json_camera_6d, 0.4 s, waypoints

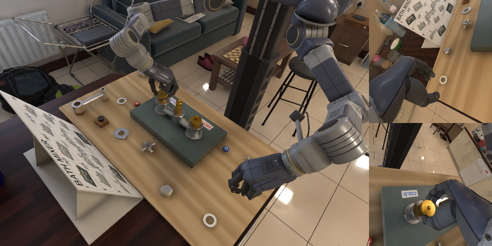R -81 -115 878, -6 69 72, 99 -5 12, 34, tips 15 22 124, 24 71 125, 6 72 125, -10 43 56, -22 42 51. L 159 160 587, -8 68 72, 100 3 8, 35, tips 15 -22 125, 24 -72 126, 7 -72 126, -10 -40 66, -22 -40 59. Base. Camera 713, 7 -68 -73
{"right": {"position": [-0.081, -0.115, 0.878], "rotation": [-0.119, -0.722, 0.681, 0.991, -0.046, 0.125], "gripper": 0.034, "thumb": [0.015, 0.022, 0.124], "index": [0.024, 0.071, 0.125], "middle": [0.006, 0.072, 0.125], "ring": [-0.010, 0.043, 0.056], "little": [-0.022, 0.042, 0.051]}, "left": {"position": [0.159, 0.160, 0.587], "rotation": [-0.028, -0.728, 0.685, 0.997, 0.033, 0.076], "gripper": 0.035, "thumb": [0.015, -0.022, 0.125], "index": [0.024, -0.072, 0.126], "middle": [0.007, -0.072, 0.126], "ring": [-0.010, -0.040, 0.066], "little": [-0.022, -0.040, 0.059]}, "base": [0.000, 0.000, 0.000]}

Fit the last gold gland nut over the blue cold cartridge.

{"right": {"position": [-0.083, -0.105, 0.889], "rotation": [-0.119, -0.721, 0.683, 0.991, -0.045, 0.124], "gripper": 0.020, "thumb": [0.016, 0.039, 0.120], "index": [0.023, 0.062, 0.123], "middle": [0.006, 0.063, 0.122], "ring": [-0.010, 0.043, 0.056], "little": [-0.021, 0.041, 0.052]}, "left": {"position": [0.159, 0.160, 0.587], "rotation": [-0.028, -0.728, 0.685, 0.997, 0.033, 0.076], "gripper": 0.035, "thumb": [0.015, -0.021, 0.125], "index": [0.025, -0.072, 0.126], "middle": [0.007, -0.072, 0.126], "ring": [-0.010, -0.040, 0.066], "little": [-0.021, -0.039, 0.058]}, "base": [0.000, 0.000, 0.000]}
